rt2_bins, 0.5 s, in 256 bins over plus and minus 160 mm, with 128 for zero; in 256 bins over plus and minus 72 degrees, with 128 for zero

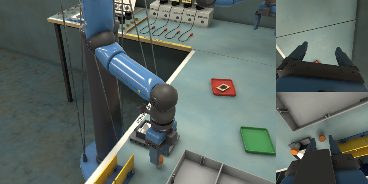R 363 -314 58, 0 0 -100, -9 -100 0, 45. L 456 548 204, 4 2 -100, 96 -28 4, 94. Base. Camera 634 -848 712, -45 69 -57, 83 55 0

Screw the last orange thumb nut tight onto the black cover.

0 128 128 116 128 128 128 241 128 128 128 128 128 128 0 128 128 128
